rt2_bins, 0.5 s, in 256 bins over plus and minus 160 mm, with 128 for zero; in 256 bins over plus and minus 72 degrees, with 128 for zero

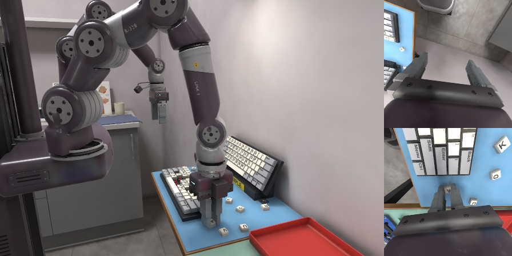R 332 -359 19, -1 0 -100, 100 4 -1, 17. L 382 177 177, 0 0 -100, 0 100 0, 94. Base. Camera 67 -816 369, 42 88 -22, 90 -44 -2

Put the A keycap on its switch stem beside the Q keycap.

0 132 176 159 128 128 159 220 128 128 128 128 128 128 0 128 128 128
